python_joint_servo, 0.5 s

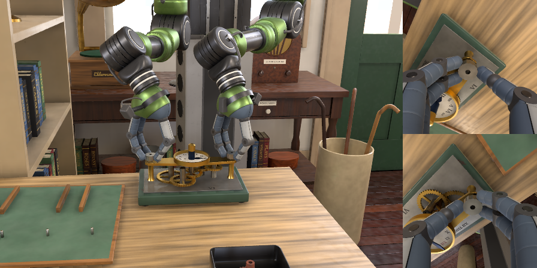R joints 33 -9 105 38 -84 106, 401 -354 95, -1 0 -100, -76 -65 1, 16, tips 0 -16 145, 12 17 146, -12 18 147. L joints -55 22 66 -38 -79 -101, 444 -177 94, -1 0 -100, 94 34 -1, 17, tips 0 17 145, 12 -18 147, -12 -17 146. Torso joints 816. Base. Camera 1265 -559 441, -89 33 -32, 34 94 2
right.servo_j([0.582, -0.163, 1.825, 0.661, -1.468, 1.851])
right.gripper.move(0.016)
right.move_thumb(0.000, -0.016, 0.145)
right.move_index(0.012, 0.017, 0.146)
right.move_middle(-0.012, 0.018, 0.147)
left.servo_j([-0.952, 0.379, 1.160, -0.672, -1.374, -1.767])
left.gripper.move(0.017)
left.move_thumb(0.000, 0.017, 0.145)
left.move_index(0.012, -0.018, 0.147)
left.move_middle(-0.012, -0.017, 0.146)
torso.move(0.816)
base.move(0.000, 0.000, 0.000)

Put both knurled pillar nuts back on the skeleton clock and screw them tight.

right.servo_j([0.417, -0.286, 1.931, 0.106, -0.948, 2.972])
right.gripper.move(0.001)
right.move_thumb(0.000, -0.009, 0.142)
right.move_index(0.012, 0.012, 0.145)
right.move_middle(-0.012, 0.010, 0.144)
left.servo_j([-0.859, 0.236, 1.366, -0.180, -0.920, -2.858])
left.gripper.move(0.002)
left.move_thumb(0.000, 0.009, 0.142)
left.move_index(0.012, -0.010, 0.145)
left.move_middle(-0.012, -0.013, 0.145)
